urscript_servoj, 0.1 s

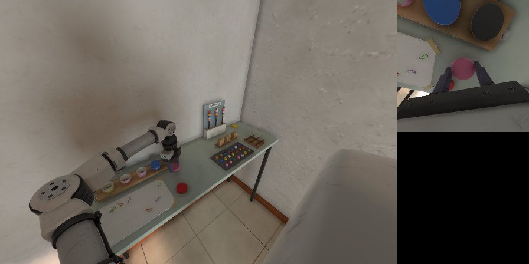R joints -17 95 87 91 81 92 73, 711 -270 51, -6 -4 -100, 53 -85 0, 52. Torso joints 538. Base. Camera 241 -56 552, 67 -54 -51, -62 -78 0
servoj([-0.3053, 1.6568, 1.5103, 1.5967, 1.4182, 1.6105, 1.2786])
rq_move(134)
set_torso([0.538])
set_base([0.000, 0.000, 0.0000])

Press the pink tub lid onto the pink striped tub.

servoj([-0.3816, 1.6567, 1.4976, 1.5383, 1.4006, 1.6363, 1.4091])
rq_move(157)
